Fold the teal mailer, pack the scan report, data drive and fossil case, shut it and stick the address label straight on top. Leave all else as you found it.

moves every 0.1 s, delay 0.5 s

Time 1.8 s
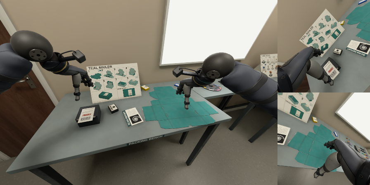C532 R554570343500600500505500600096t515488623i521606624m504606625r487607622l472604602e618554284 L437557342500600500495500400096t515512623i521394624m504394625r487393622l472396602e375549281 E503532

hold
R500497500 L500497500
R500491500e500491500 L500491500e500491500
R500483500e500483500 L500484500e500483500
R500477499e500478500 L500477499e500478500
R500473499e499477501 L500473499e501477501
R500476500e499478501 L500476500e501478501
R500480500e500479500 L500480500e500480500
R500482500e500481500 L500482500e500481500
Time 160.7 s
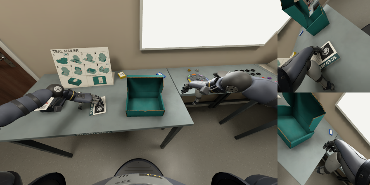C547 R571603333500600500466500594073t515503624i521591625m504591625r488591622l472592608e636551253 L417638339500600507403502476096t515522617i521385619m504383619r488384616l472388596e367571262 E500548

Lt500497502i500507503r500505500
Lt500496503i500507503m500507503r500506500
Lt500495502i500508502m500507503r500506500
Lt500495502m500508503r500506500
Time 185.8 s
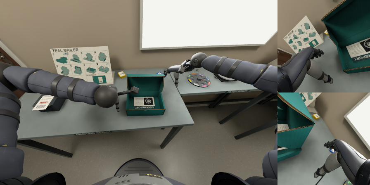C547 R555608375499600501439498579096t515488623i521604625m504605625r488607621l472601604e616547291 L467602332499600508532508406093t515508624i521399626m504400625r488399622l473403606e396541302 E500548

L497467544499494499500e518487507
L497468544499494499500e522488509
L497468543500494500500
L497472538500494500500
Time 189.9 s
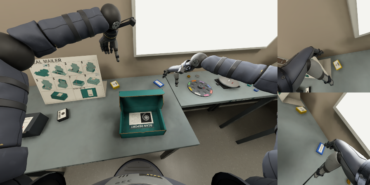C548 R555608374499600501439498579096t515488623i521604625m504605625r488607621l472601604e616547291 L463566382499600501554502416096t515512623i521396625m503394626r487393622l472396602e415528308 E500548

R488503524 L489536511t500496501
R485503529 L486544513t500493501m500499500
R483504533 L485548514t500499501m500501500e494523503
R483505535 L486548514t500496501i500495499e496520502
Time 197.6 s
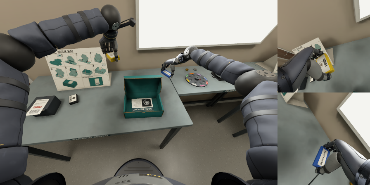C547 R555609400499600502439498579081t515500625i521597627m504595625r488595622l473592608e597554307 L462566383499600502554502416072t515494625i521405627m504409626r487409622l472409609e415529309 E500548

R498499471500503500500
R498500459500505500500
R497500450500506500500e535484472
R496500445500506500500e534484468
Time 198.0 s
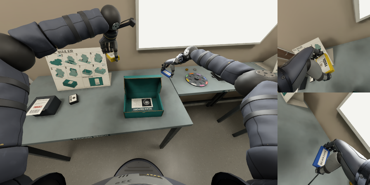C548 R555610399499600501439499579081t515500625i521597627m504595625r488595622l473593608e597554306 L462567382499600501554502416072t515494625i521405627m504409626r487409622l472409609e415529308 E500548

R495500443500506501500e528488471
R494500444499506501500
R495500444499507500500
R496501444499507500500
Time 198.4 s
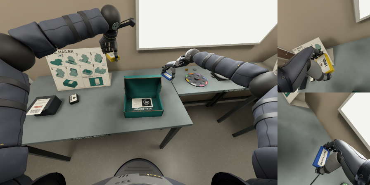C548 R554610386500600502444498583081t515500625i521597627m504595625r488595622l473593608e610549296 L462567382499600501554502416072t515494625i521405627m504409626r487409622l472409609e415529308 E500548

R496500444499506500500
R495500444499506500500
R493500445499507500500e513502478
R485501449499507500500e505500491
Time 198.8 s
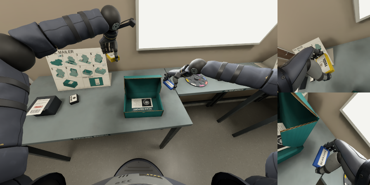C547 R552610362499600502452498588081t515500625i521597627m504595625r488595622l473593608e622546283 L462567383499600501554502416072t515494625i521405627m504409626r487409622l472409609e415529309 E500548

R474501456499507500500 Lt500484500i499500500r501504500
R460500470499507499500
R450500483499507499500
R444501489499507500500e447495564
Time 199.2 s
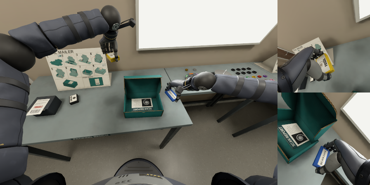C548 R550610338499600503461497592081t515500625i521597627m504595625r488595622l473593608e629548272 L462567383499600501554502416072t515494625i521405627m504409626r487409622l472409609e415529308 E500548

R444501491499507500500
R446500497500507500500t500515501i499498501r500495501
R449500503500506500500e440501540
R457500515500506500500e448500527
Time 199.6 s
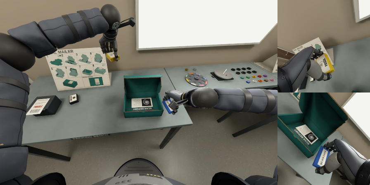C547 R537610322500600503471497596081t515500625i521597627m504595625r488595622l473593608e620547286 L462566383499600502554502416072t516494625i520405627m504409626r487409622l472409609e414529309 E500548

R465502527500506500500r500497500e461502517 Lt498485499
R471502534500506501500e469503511
R475501536500505501500
R479501532500504500500
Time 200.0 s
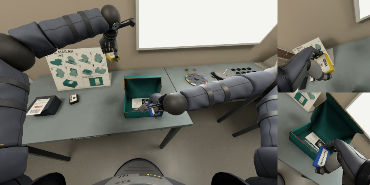C548 R514611319500600502481498598081t515500625i520597627m504595625r488594622l473593608e594547308 L462567382499600501554502416072t516494625i520405627m504409626r487409621l472409609e415528308 E500548

R483501525500503500500
R490501514501502501500
hold
hold
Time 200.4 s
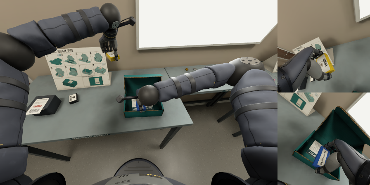C548 R498610331500600501491499600081t515499625i520597627m504594625r488594622l473593608e579547314 L462565382499600501554502416072t516494625i520405627m504409626r487409621l472409609e415528308 E500548

hold
Lt497485499i501500500
hold
R500505500t498516500i500499500r500496500 Lt497485499i501503501m501510499r500503501e499496501
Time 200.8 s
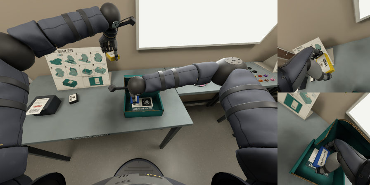C548 R492611340500600501495499600081t515499625i520597627m504594625r488594622l473593608e574548315 L462565382499600501554502416072t516494625i520405627m504409626r487409621l472409609e415528308 E500548

R500516501500500499500
R500527501
R500534501
R500532501e497519500 Lt499484499r500502500
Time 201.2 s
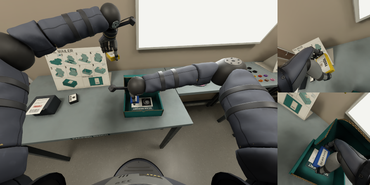C548 R492611340499600502495498600081t515499625i520597627m504594625r488594622l473593608e574548315 L462565383499600501554502416072t515494625i520405627m504409626r487409621l472409609e415528308 E500548

R500527500e496514500
R500520499e496510500
R500515499
R500509500 Lt500484499i499503500
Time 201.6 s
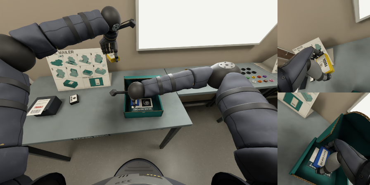C547 R492621341501600502495498600081t515499624i520596627m504594625r487594622l473593608e573556316 L462567383499600502554502416072t514494625i521405627m505409626r487409622l472409609e415529309 E500548

hold
Rt499508501m500496500r500498500l500501500
Rt501500500i500501500m500500501r500500501l500501500
Rt500499500i500502500m500502500r500502500
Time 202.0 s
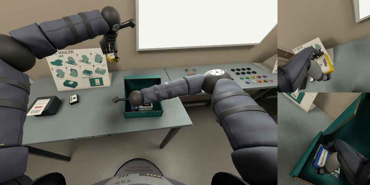C548 R492632341500600502494498600081t515499624i520596627m504594625r487594622l473593608e571561316 L462567383499600501554502416072t514494624i521405627m505409626r487408622l472409609e415529309 E500548

Rt500498500m500503500r500503500l500502499
Rt500497500m500504499r500504500l500504498 Lt501485500i500501501
Rm500503500r500503500
hold
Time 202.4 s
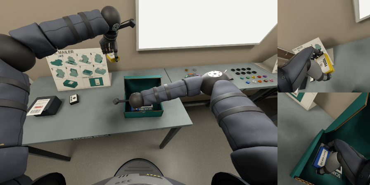C548 R492634341500600502495498600082t515498624i520596627m504594625r487594622l473593608e571561315 L462567383499600501554502416071t514494624i520407627m505409626r487408622l472409609e415529308 E500548

hold
Rt500497500i500505499m500503500r500503500l499507497
Ri501506498
Ri501503499l499506497
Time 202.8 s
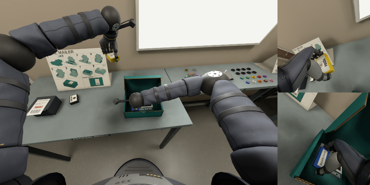C548 R492634341500600502495498600088t515495624i520597627m504598625r487598622l473594607e571561315 L462567383499600501554502416072t515494625i520405627m505409626r487409622l472409609e415529308 E500548

hold
Ri500499500
hold
hold
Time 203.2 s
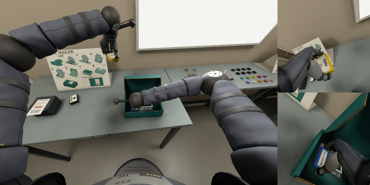C548 R492634341500600502495498600094t515492624i520600626m504601626r487601622l473599605e571561316 L462567383499600501554502416073t516494625i520404627m505409626r487409622l472409609e415529309 E500548

R500490500m501501499 L499508491500501500500
R500479500 L497516481500502500500
R500468500 L495523470500503500500t499485499i500504500m500510499
R500462498t500505500i500496500m500496500r500497499l500495502e504477501 L494527463500504500500
R503460494499498500500t500512500m499489500r500490499e509473498 L494530459500505500500
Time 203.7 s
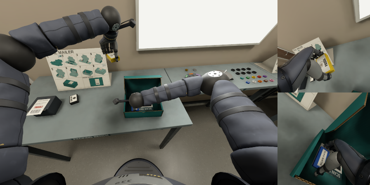C548 R492634341500600502495498600095t515491624i521600626m504601626r487601622l473599605e571561316 L462567383499600501554502416073t516494625i520404627m505409626r487409622l472409609e415529309 E500548

R508463487499496500500i500496500m499494500l499496502e515476496 L494531458499505500500e472510486
R516476476500493501500t500504500i500496500m500494500e525485493 L494530457499504500500e476508487
R524490468501489501500t500501500i500496500 L495529457499504500500e477509487
R528498463500487501500i500496500 L495532457499505500500e481515488
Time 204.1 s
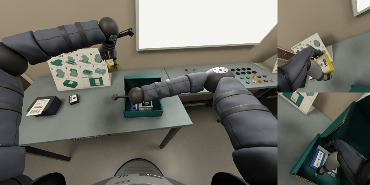C548 R492621340500600502495498600093t515493624i521599626m505601625r487601622l473597606e573554316 L461577371499600502550502413071t516494625i520406627m504409626r487409622l472409609e405533305 E500548

R528498465500487501500t500506500i500500501m500500501 L495530459500505500500e482514488
R533499471500487501500t500501500i500499500m500499500 L494531458499505500500e483515488
R538499478500487501500 L496530458499505500500t498485500i500501501e486514490
R542499488500487501500 L507527461500505500500e499512500
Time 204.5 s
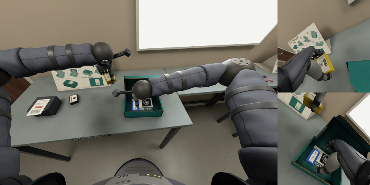C547 R499611331499600502484498599076t515502624i521593626m504592625r487592621l472592608e583547313 L458591352499600502544502410071t516494625i520407627m504409626r487409622l472409609e394538299 E500548

R545500496500487501500 L521523465500506500500
R547501501499488501500 L537514475499506500500
R547500502500488501500 L547505485499506500500
R546500504500487501500 L552501490499506500500e551500533
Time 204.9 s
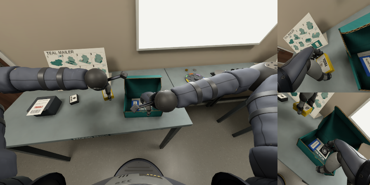C548 R513610318497600502465497594072t515504624i521591626m504591625r487592621l472593608e603547302 L456604334499600502537502407072t515494625i520406627m504409626r487409622l472409609e387545294 E500548

R545499506500487501500 L552499491500505500500
R539498516500486500500 L552499491500505500500
R532497526501486500500 L551500493500506500500
R522495537501486501500e502500494 L549501501500506500500e547500513
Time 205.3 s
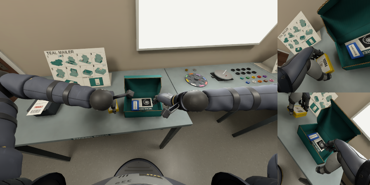C548 R533610317495600502448496585072t515503624i521591626m504590625r487592621l472593608e626548278 L469611322500600502528502404073t514494625i521404627m504409626r487409622l472409609e397549304 E500548

R515495543500487501500e493498517 L545501510500506500500e540498509
R510493545500487501500e489496527 L536500521500506499500e526499504
R508493543501487501500 L527500531500506499500e513500502
R508495541501488500500 L521503536500505499500e509501501
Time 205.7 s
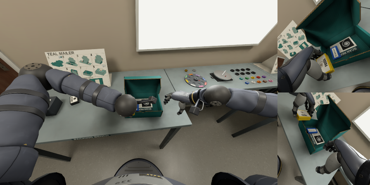C547 R549610324493600501432495573072t515503624i521591626m504590625r487592621l472593608e634549261 L492612319499600502520502402073t514494625i521404627m504409626r487409622l472409609e421552315 E500548

R508495539501489500500 L519502537500504499500e509500501
R507495532500490501500 L516502533500504500500
R506496524500493501500 L513501527501504500500
R503498512 L507501515
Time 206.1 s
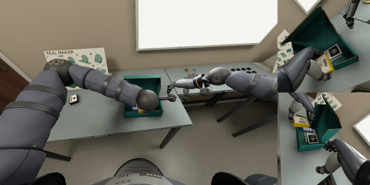C548 R555607343491600500419493558072t515503624i521591626m504590625r487592621l472593608e630547270 L509611327499600501511502401073t514494625i521404627m504409626r487409622l472409609e434550317 E500548

R500499503501499500500 Lt500484499
hold
hold
hold
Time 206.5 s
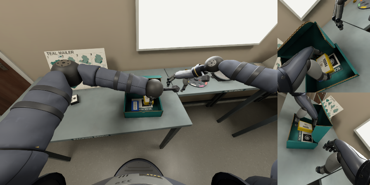C548 R558605357490599498412492546072t515503624i521591626m504590625r487592621l472593608e624548281 L517613341499600501505501400073t514494625i521404627m504409626r487409622l472409609e438551317 E500548

hold
hold
R500499499 L499500500
hold
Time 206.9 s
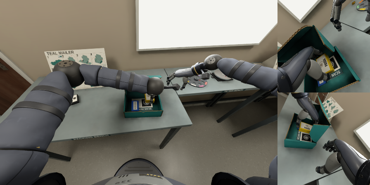C547 R559605358490599499411491545072t515503624i521591626m504590625r487592621l472593608e623549282 L517613342500600502505502400073t515494625i521404627m504409626r487409622l472409609e438551317 E500548

hold
hold
L500510500
L500521500500501500500
L500530500
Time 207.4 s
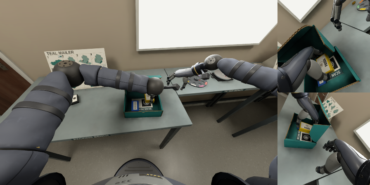C548 R559605358490599499411491545072t515503624i521591626m504590625r487592621l472593608e624549282 L517613342500600502505502400073t515494625i521404627m504409626r487409622l472409609e438551317 E500548

L500534500e504516500
L500531500
L500524500
L500516499
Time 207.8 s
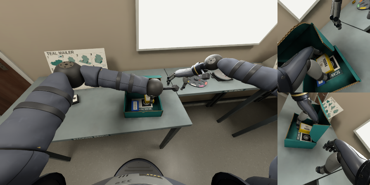C547 R559605358490599499411491545072t515503624i521591626m504590625r487592621l472593608e623549282 L517617342500600502504502400073t515494625i521404627m504409626r487409622l472409609e438554317 E500548

L500512499
L500506500t501484499
Lt501488500m501507499
Lt500496500i500501500m500502500r500501500
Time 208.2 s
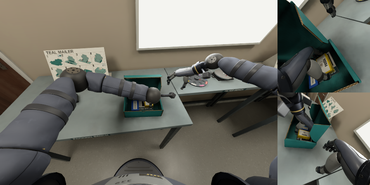C548 R559604358490599499411491545072t515503624i521591626m504590625r487592621l472593608e623548281 L517629342500600502504502400073t515494625i521404627m504409626r487409622l472409609e440560317 E500548

Lt499501500i500499500m500499500r500499500l500499500
Lt499502500i500498500m500498500r500497500l500498499
Lt499503500m500497500r500496500l500497499
Lm500497500r500496500l500496498
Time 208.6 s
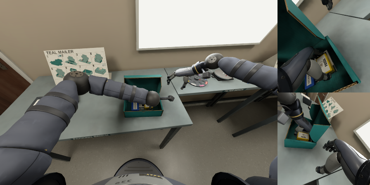C548 R559604358490599499411491545072t515503624i521591626m504590625r487592621l472593608e624548281 L517633342500600502504502400073t515494625i521404627m504409626r487409622l472409609e440562317 E500548

Lt500502500r500498500
hold
Ll499497499
hold
hold
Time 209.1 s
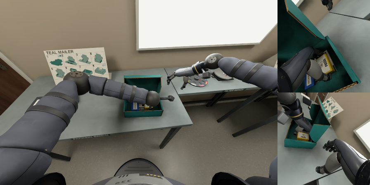C548 R559604358490599499411491545072t515503624i521591626m504590625r487592621l472593608e624548281 L517633342500600502504502400078t515498625i521404627m504406626r487405622l473408608e440562317 E500548

R497500504500499500500 L500488500
R493500509500498500500 L500474500t500503500i500496499m500497500r500498500l500497499
R488501513500496500500 L499460499t500505500i500493498l500496498e496476501
R485503514500494500500 L499452497501501500500t500496500i500496499m500504500r500503499l500504502e495470501
R481507512500493501500 L496452487504501500500t500489500i500506499m500511500r500510499l500511503e493470499
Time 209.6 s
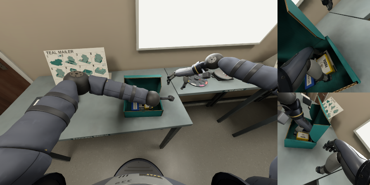C548 R559604358490599499411491545072t515503624i521591626m504590625r487592621l472593608e624548281 L517633342500600502504502400080t515499625i521404627m504405626r487404622l472406607e440562317 E500548

R478511510499492502500e481510521 L492457474507502500500m500511500r500511500l500512502e494473498
R477512509499491503500e480509521 L490459466511503501500t500490500i501508499m500512500r500512500l500504500
R476512508499490504500e479511519 L489459466513503500500t500497500i501509500m500505500r500505500
R476516505498490504500e478515519 L488457475513501500500t500497500i500511500m500505500r500505500l500502499
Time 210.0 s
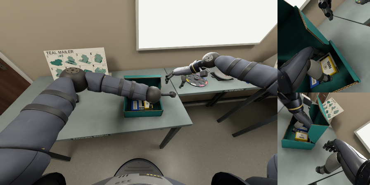C548 R555605362490599499409491541072t515503624i521591626m504590625r487592621l472593608e619549288 L517621342500600502504502400086t515503625i521401626m504403626r487403622l472404606e438554317 E500548

R476514506499491503500 L489452487514499501500t500498500i500510500l500503500
R476515505499491503500 L490450497514498501500t500497500i500503500e499458489
R476516504498492503500 L490450504513498501500i500501500m500502500r500501500e498446481
R476516501497493502500 L491453514511498500500t501487498i500506499m500504499e492451479
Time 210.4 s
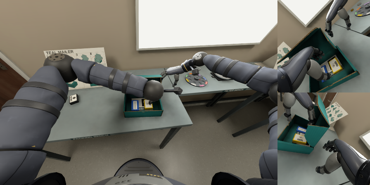C548 R545609367487599495405489529072t515503624i521591626m504590625r487592621l472593608e610554297 L514601331500599516500516401062t515490625i521409626m504417626r487417622l473416609e436541316 E500548

R475515498497494502500 L493461524509498500500t500497499i500502499m500501499e488470485
R476517497497495501500 L495477538t500502500m500499500e486492494
R477518497497495501500 L499491549e489504500
R480516497497496501500 L501498554e492512504
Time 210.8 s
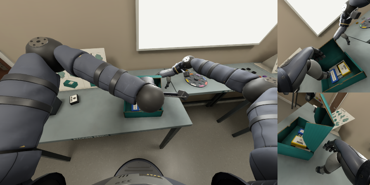C548 R535616369482598490403484516072t515503624i521591626m504590625r487592621l472593608e600560304 L509580327499593536502536407053t515487625i521419626m504420626r487420622l473418609e435523311 E500548

R483513496498497501500 L501502549499500500500e495517507
R486509496499497500500 L501510531497500500500
R489506497499498500500 L501516513496500499500
R494504498499499500500 L501512503
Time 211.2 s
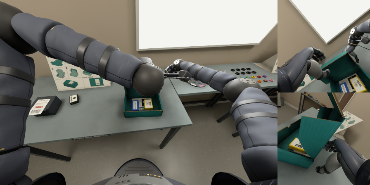C547 R524623368481597484402482508072t515503624i521591626m504590625r487592621l472593608e590565309 L507566341498589545504545411047t515484624i521422625m504421625r487420622l473418609e430516308 E500548

hold
hold
hold
hold
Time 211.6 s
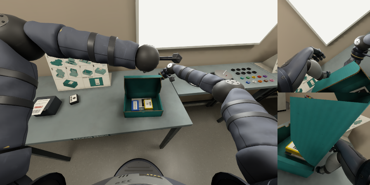C548 R517628366481596480402482503072t515503624i521591626m504590625r487592621l472593608e584568311 L507568358498591542504542409050t515486624i521421625m504421625r487420622l473418609e429523310 E500548

hold
R500500498 L500507496498500500500
R500500496 L500514491496500500500
R500500496 L501516486494500500500
